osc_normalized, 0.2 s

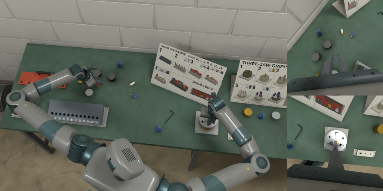R 584 -224 121, 0 0 -100, 31 -95 0, 0. L 533 474 122, 36 -21 -91, -50 -86 0, 19. Base. Camera -92 -252 1846, 35 23 -91, 46 -89 -5

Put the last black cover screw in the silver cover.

[0.028, -0.186, 0.067, -0.006, -0.004, -0.015, 0.72, 0.000, 0.000, 0.000, 0.000, 0.000, 0.000, 0.70, 0.000, 0.000, 0.000]
